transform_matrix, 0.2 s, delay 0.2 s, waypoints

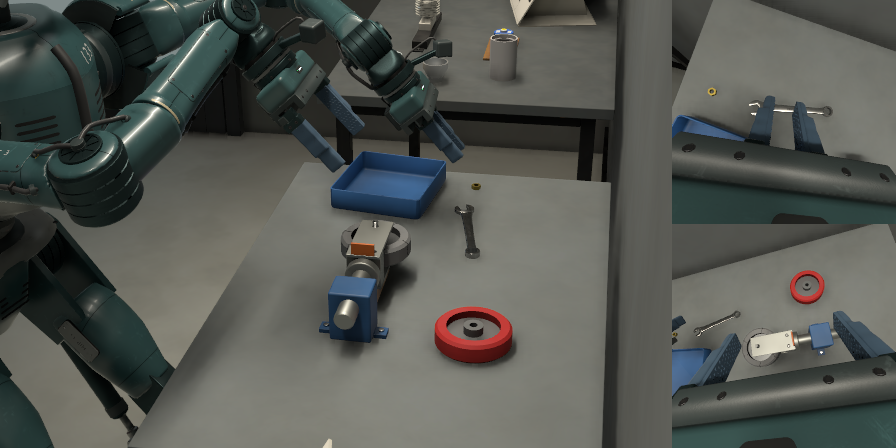R 498 91 246, 66 16 -74, 24 -97 0, 110. L 538 381 125, 61 19 -77, 30 -96 0, 23. Base. Camera 1096 -1073 804, -41 79 -46, 89 45 -3
right matrix: 0.716 0.239 0.656 0.498 0.174 -0.971 0.163 0.091 0.676 -0.002 -0.737 0.246; gripper: 0.110
left matrix: 0.739 0.295 0.606 0.538 0.229 -0.955 0.186 0.381 0.634 0.002 -0.773 0.125; gripper: 0.023
base: 0.000 0.000 0.000

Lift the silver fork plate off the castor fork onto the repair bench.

right matrix: 0.717 0.233 0.657 0.498 0.168 -0.973 0.162 0.091 0.676 -0.006 -0.737 0.236; gripper: 0.070
left matrix: 0.739 0.295 0.606 0.537 0.229 -0.955 0.186 0.382 0.633 0.002 -0.774 0.125
base: 0.000 0.000 -0.001
